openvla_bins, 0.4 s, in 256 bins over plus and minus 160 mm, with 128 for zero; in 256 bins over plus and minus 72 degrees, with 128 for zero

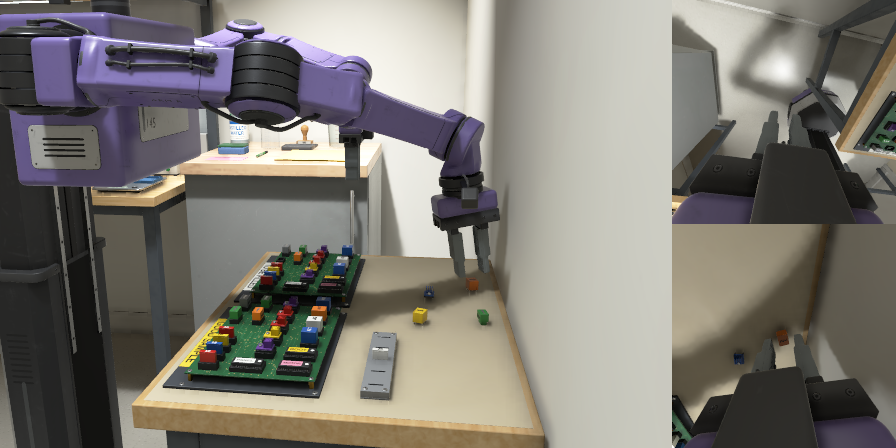R 220 68 1006, 16 96 22, 98 -18 7, 29. L 38 -112 1384, 1 97 25, -14 25 -96, 19. Base. Camera 357, -1 -97 -24

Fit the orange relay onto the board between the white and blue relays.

128 137 131 128 128 128 79 128 128 128 128 128 128 50 128 128 128
